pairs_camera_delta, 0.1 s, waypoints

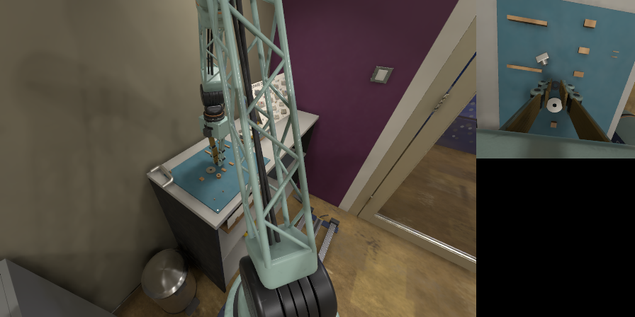R -103 8 925, 0 77 63, 80 38 -46, 23. Head -53 39. Camera 618, 0 -77 -63

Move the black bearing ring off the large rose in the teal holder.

position x=+0 y=+2 z=+2 rotation rx=-0.2 ry=+0.7 rz=+0.5 grip=-5 | head pan=+0.7 tilt=-0.6
